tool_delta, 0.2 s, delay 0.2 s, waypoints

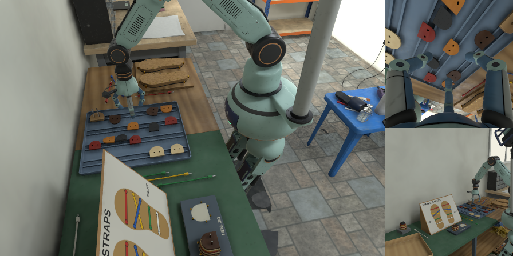R -247 682 832, 1 100 -1, -28 1 96, 72, tips 0 -44 147, 38 22 146, -39 22 146. Base. Camera 797, 0 69 73, 100 0 0

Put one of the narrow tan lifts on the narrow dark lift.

R506516547498501505501t500500500i500500500m500500500 B499500500
